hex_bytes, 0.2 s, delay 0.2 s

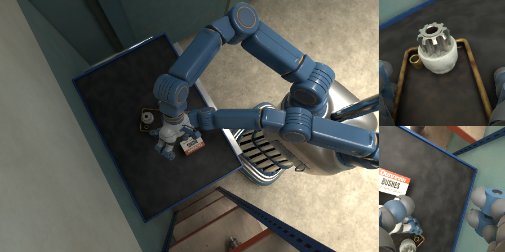R -36 836 78, 3 82 -57, -63 -43 -65, 59, tips 0 -42 112, 15 40 113, -15 41 113. L -121 1063 203, -90 43 7, 14 13 98, 112, tips 0 70 115, 15 -64 118, -15 -64 118. Camera 1087, 1 99 16, 100 -1 0

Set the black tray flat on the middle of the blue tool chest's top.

8008008008008008007A580080080080080080080080080088F7E074E8008008000FC800800800800800800800800800
